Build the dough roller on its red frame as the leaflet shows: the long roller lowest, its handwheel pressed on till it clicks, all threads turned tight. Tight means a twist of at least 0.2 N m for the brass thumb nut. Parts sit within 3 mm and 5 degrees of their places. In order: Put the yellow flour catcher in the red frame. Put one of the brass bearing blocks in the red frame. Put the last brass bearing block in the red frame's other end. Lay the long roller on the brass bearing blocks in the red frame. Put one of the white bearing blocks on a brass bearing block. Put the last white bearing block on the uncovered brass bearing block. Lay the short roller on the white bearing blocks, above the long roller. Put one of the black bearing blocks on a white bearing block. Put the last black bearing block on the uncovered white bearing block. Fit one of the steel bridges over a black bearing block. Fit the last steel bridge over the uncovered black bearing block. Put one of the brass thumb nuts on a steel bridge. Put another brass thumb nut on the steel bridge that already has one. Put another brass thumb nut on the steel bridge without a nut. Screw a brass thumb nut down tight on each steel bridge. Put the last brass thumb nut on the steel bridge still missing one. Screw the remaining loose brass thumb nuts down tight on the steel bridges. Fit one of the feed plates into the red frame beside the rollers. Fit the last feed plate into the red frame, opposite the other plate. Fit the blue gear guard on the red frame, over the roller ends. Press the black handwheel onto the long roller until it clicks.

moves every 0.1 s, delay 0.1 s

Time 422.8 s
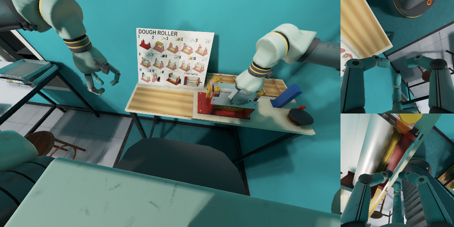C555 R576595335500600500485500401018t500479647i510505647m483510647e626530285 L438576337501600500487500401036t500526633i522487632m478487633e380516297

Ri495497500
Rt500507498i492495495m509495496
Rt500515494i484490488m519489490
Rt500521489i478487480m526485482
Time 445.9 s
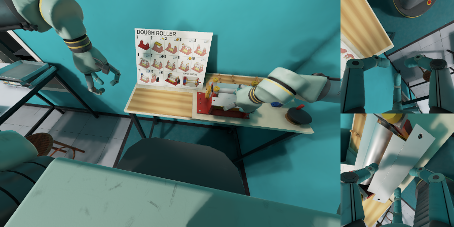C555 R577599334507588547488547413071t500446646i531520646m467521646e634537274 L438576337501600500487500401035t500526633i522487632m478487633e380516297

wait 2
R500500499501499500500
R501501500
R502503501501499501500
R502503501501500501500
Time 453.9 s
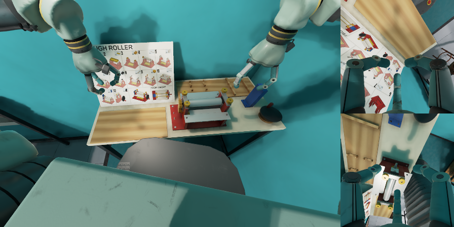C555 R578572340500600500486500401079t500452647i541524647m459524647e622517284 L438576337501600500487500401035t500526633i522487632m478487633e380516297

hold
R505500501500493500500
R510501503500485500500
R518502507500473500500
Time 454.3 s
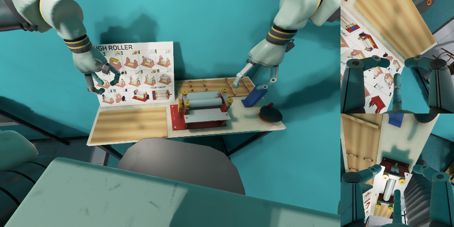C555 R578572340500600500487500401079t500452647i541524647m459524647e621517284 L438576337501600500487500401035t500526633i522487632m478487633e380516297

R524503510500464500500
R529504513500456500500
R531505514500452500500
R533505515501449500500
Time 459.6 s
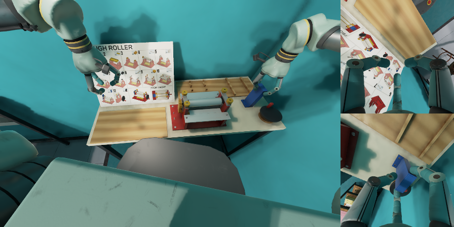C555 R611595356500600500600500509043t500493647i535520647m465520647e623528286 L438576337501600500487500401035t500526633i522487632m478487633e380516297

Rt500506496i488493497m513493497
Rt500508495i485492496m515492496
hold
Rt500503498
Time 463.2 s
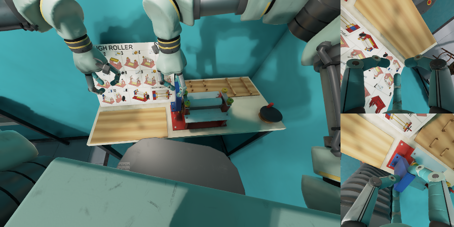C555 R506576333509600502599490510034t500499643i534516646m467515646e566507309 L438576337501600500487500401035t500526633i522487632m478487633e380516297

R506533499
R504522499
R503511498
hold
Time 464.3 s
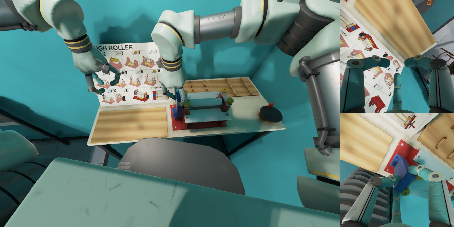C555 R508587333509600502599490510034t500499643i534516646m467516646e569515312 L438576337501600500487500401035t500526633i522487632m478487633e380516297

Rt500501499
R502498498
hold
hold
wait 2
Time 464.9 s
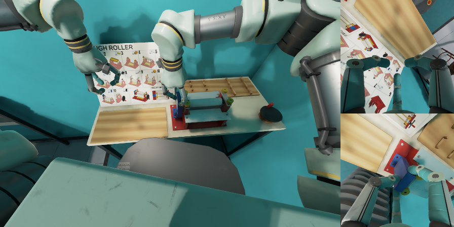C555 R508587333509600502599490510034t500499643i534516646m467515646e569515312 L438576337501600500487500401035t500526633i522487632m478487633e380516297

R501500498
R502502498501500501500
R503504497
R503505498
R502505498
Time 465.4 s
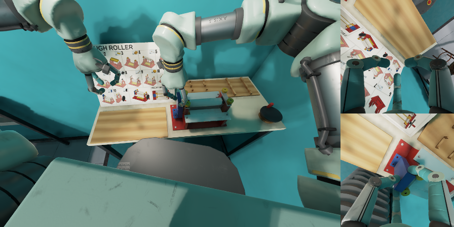C555 R508588333509600502599491510034t500499642i534516646m467515646e570516312 L438576337501600500487500401035t500526633i522487632m478487633e380516297

R501506499
R500506499
R500506499
R501506498t500501500
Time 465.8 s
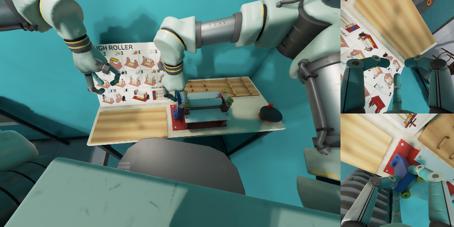C555 R509590333509600503599491510034t500499642i534516646m467516646e570517312 L438576337501600500487500401035t500526633i522487632m478487633e380516297

R501499499
R501498498
Rt500503498i485495496m514495496
hold
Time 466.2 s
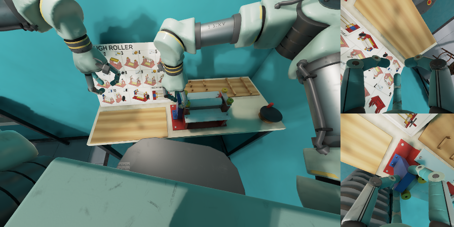C555 R509591333509600502599491510034t500499643i534516646m467516646e570518312 L438576337501600500487500401035t500526633i522487632m478487633e380516297

hold
Ri485496497m514496497
hold
hold
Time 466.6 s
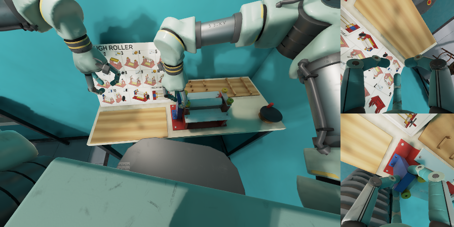C555 R509590333509600503599491510033t500500643i534515646m467515646e570517312 L438576337501600500487500401035t500526633i522487632m478487633e380516297

Rm515497496
R501499499
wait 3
R500499499
hold
R500499498
hold
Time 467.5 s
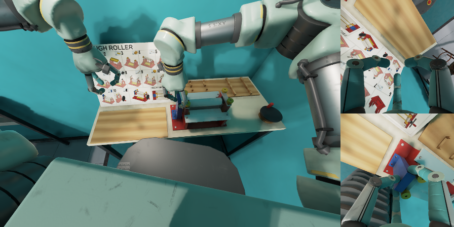C555 R508590333509600503599491510033t500500643i534515646m467515646e570517312 L438576337501600500487500401035t500526633i522487632m478487633e380516297

R501499497
R502499498m515498496
hold
R502499499i485497496
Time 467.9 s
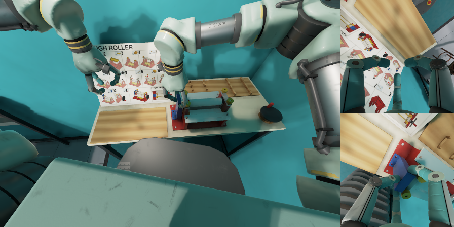C555 R509590332509600503599491510033t500500643i534515646m467515646e570517312 L438576337501600500487500401035t500526633i522487632m478487633e380516297

Rt500502499
R501499500
hold
R500499500
R499499499
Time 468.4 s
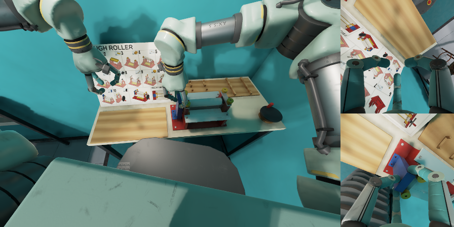C555 R509591333509600503599491510034t500499643i534515646m467515646e570517312 L438576337501600500487500401035t500526633i522487632m478487633e380516297

R499499498
hold
R501499497
R502499497
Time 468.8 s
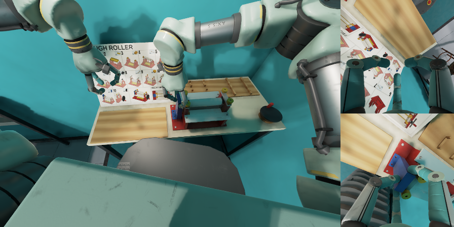C555 R508591333509600502599491510034t500500643i534515646m467515646e570517312 L438576337501600500487500401035t500526633i522487632m478487633e380516297

hold
R503499498
R503499499
R502499500
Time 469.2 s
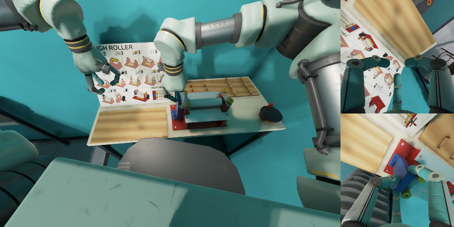C555 R509591332509600503599491510034t500500643i534515646m467515646e570517312 L438576337501600500487500401035t500526633i522487632m478487633e380516297

R501499501
R500500501
R500502500i484498496
R500504499
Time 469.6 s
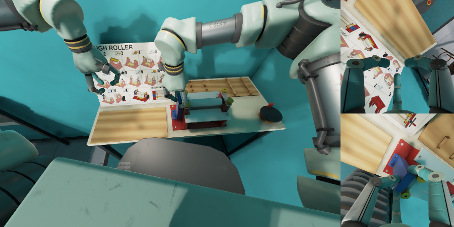C555 R509591333509600503599491510034t500500643i534515646m467515646e570517312 L438576337501600500487500401035t500526633i522487632m478487633e380516297

R500506498i485498497
R500507498
R501498500
Ri486495497m514495497
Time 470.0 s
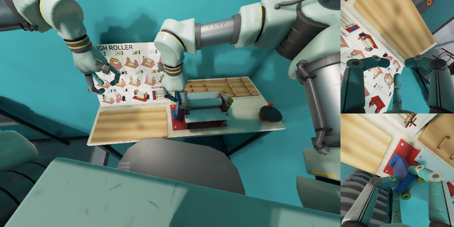C555 R509591333509600503599491510034t500501642i533516646m467516646e570518313 L438576337501600500487500401035t500526633i522487632m478487633e380516297

hold
hold
R501498498i486497497m514497497
Rt500502498
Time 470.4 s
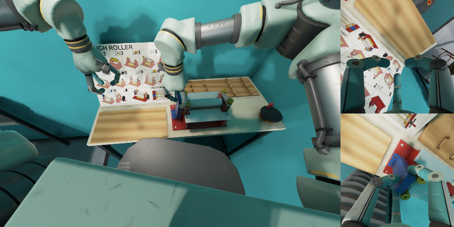C555 R509591333509600502599491510033t500500643i534514646m467514646e570517312 L438576337501600500487500401035t500526633i522487632m478487633e380516297

R501496498i486498497
R501492499
R501488499t500502499
R501487499
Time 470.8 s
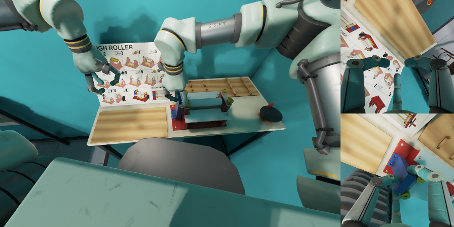C555 R509590333509600503599491510033t500500642i534514646m467514646e570517312 L438576337501600500487500401035t500526633i522487632m478487633e380516297

R500489499
Rm515498497
hold
R501498498
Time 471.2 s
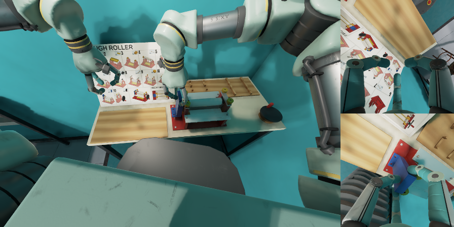C555 R509587333509600503599491510033t500501642i534515646m467515646e570515312 L438576337501600500487500401035t500526633i522487632m478487633e380516297

hold
Rm515497496
hold
Rt500501499
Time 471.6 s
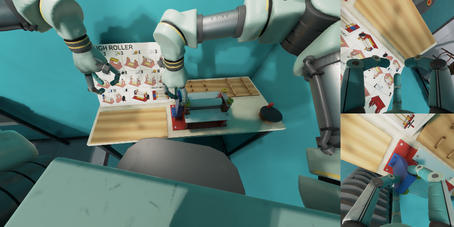C555 R509587333509600503599491510033t500500642i534515646m467515646e570515311 L438576337501600500487500401035t500526633i522487632m478487633e380516297

hold
Ri485498496
hold
R500500499501500499500
R500502498501500498500
R499504498501500496500
R499505498500501496500
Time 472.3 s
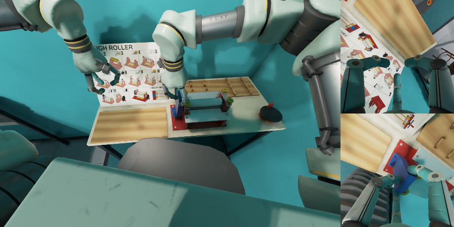C555 R509588333510599503599490510033t500500642i534515646m467515646e570515312 L438576337501600500487500401035t500526633i522487632m478487633e380516297

R499505498500501496500
R500505498501501496500
R500506498t500501500
R501506498501500498500
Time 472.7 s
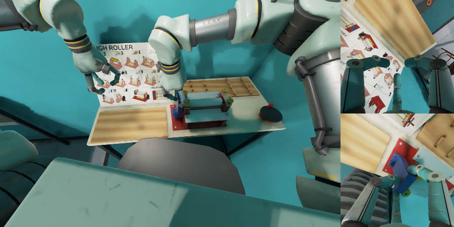C555 R508590333514599503599485509033t500501642i534515646m467515646e567515312 L438576337501600500487500401035t500526633i522487632m478487633e380516297

R501506499
R501506499
R501506499
R500506498
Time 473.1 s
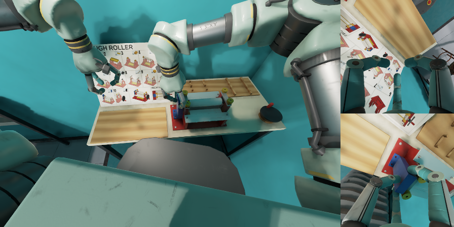C555 R508592333515599504598484509033t500501642i534515646m467515646e565516312 L438576337501600500487500401035t500526633i522487632m478487633e380516297

R501498499
hold
R501494499t500501499i485496497m514496497
hold
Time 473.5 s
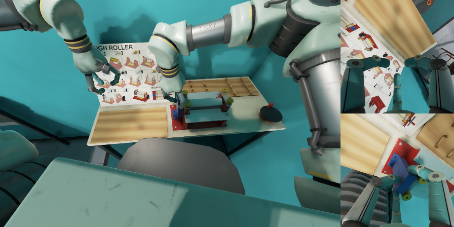C555 R508592333516599504598484509033t500500642i534515646m467515646e565516313 L438576337501600500487500401035t500526633i522487632m478487633e380516297

Rm514497497
hold
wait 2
R501499499499501500500
hold
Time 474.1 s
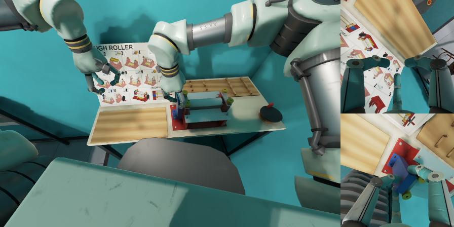C555 R508592333515599504598484509033t500500642i534515646m467514646e565516312 L438576337501600500487500401035t500526633i522487632m478487633e380516297

R501499499
hold
R500499499
hold
R500499498m515498496
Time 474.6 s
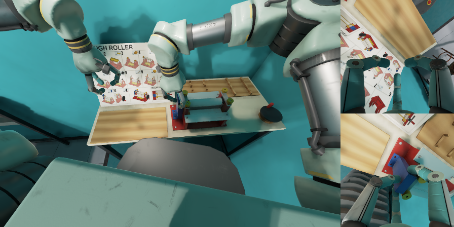C555 R508592333516599503598484508033t500501642i534515646m467514646e565516313 L438576337501600500487500401035t500526633i522487632m478487633e380516297

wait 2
R501499498
R502499498
hold
R502499499
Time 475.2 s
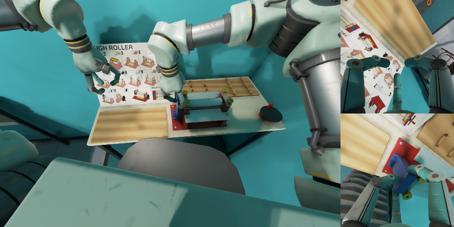C555 R508592333516599503598484508033t500500642i534515646m467514646e565516313 L438576337501600500487500401035t500526633i522487632m478487633e380516297

R501498500
hold
R500498500
R499499499
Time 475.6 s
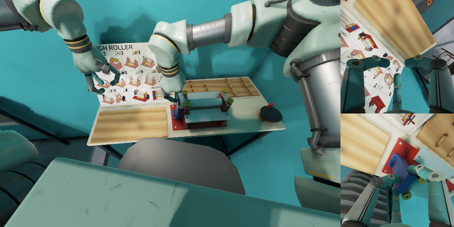C555 R508592333516599503598484508033t500500642i534515646m467514646e565516313 L438576337501600500487500401035t500526633i522487632m478487633e380516297

hold
R499499498
R500499497
R501499497
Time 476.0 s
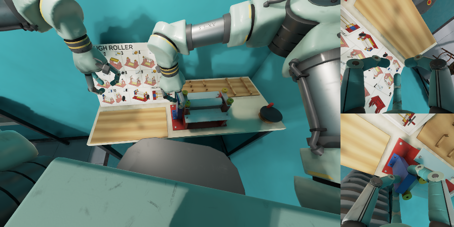C555 R508592333516599503598484508033t500501642i534515646m467514646e565516313 L438576337501600500487500401035t500526633i522487632m478487633e380516297

R502499497
R503499498
R503499499
R503499500
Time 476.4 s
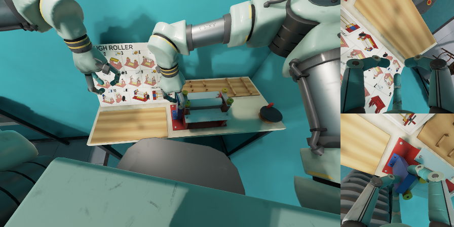C555 R508592332516599503598484508033t500500642i534515646m467514646e565516313 L438576337501600500487500401035t500526633i522487632m478487633e380516297

hold
R501499501
R500501500
R500503499
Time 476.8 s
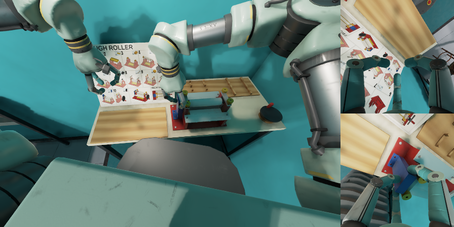C555 R509592333516599503598484508033t500500642i534515646m467514646e565516313 L438576337501600500487500401035t500526633i522487632m478487633e380516297

R500505498
R500506498
R500506497m515498496
R500505497t499500500
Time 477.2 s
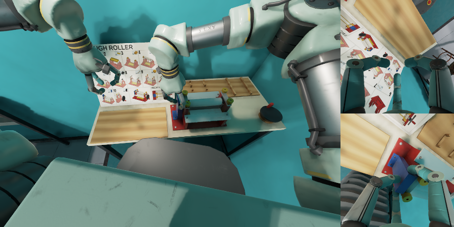C555 R508594333516599503598484508033t500501642i534515646m467514646e565517313 L438576337501600500487500401035t500526633i522487632m478487633e380516297

R501503497
R501501498
hold
hold
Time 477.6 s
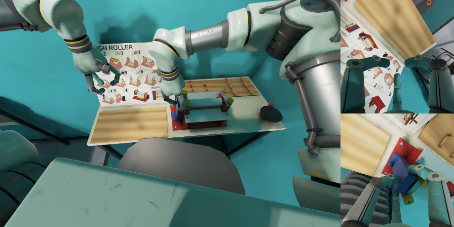C555 R508595333516599503598484508033t500500642i534514646m467514646e565518313 L438576337501600500487500401035t500526633i522487632m478487633e380516297

hold
Rt500502499i492499499m508499499
Rt500499500i499500500m501500500
Rt500498500i501501500m499501500
Rt500496500i502501500m498501500
Rt500495500i503502500m497502500
Rt500489501i506505500m494505500
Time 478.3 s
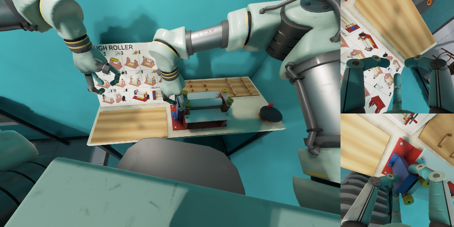C555 R508595333516599503598484508038t500497642i537516646m465516646e565518313 L438576337501600500487500401035t500526633i522487632m478487633e380516297

Rt500477503i509508500m491508500
R500497499t500474503i505507500m495506500
R499488499t500481502i500503500m500503500
R499476498t500484501i503504500m497503500
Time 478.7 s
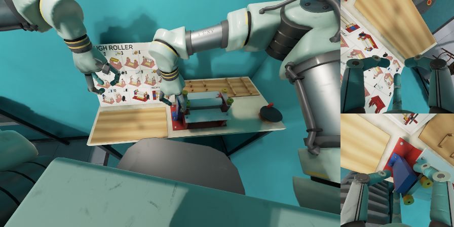C555 R508595333516599503598484508067t500472645i544523646m458523646e565518313 L438576337501600500487500401035t500526633i522487632m478487633e380516297

R510466498500499500500t500482501i510507500m489507500
R526462498500499501500t500477501i517511500m482511500
R549465499t500475500i521513500m478513500
R567469499499499502500t500481500i516510500
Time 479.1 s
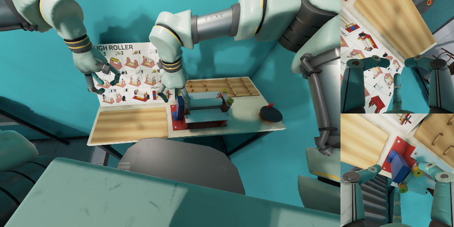C555 R512586332515599503598485509104t500448647i556532647m445531647e567513311 L439576337501600500487500401035t500526633i522487632m478487633e381516297

R580474499499498503500i507504500m494504500
R584475499499498503500i499499500m501500500
R585476499499498503500i495497500m504498500
R585477499499499502500i495497500m505497500
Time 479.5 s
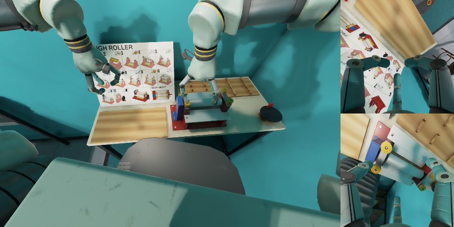C555 R535578333512599502599488511129t500433647i566538647m436537647e588507303 L438576337501600500487500401035t500526633i522487632m478487633e380516297

R586480499499499502500i495497500m505497500
R587486498499499502500i495497500
R587497498499498503500
R587508499499498503500
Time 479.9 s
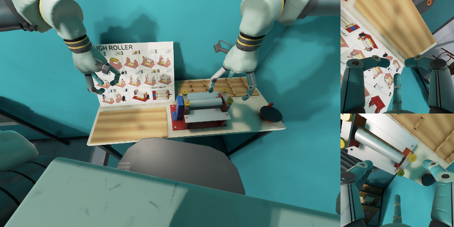C555 R561572333509600501599491512120t500433647i559534647m441534647e609505290 L438576337501600500487500401035t500526633i522487632m478487633e380516297

R585520499499498503500
R583529499
R581534499500499502500
R579537499500499502500
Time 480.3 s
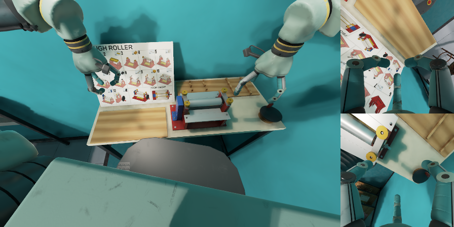C555 R587578333506600501599494515119t500433647i558533647m441534647e624511277 L438576337501600500487500401035t500526633i522487632m478487633e380516297

R579538499500498503500
R578538499
R575537498499498502500
R570535498500499502500
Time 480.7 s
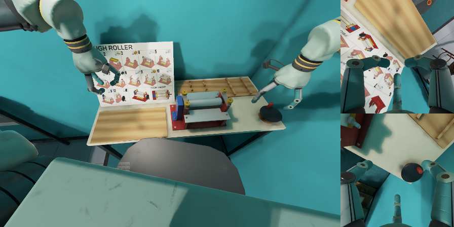C555 R612590333502600500599498516119t500433647i558533647m441534647e634521268 L438576337501600500487500401035t500526633i522487632m478487633e380516297

R557532498500499502500
R543528499500499501500
R525521499
R512515499
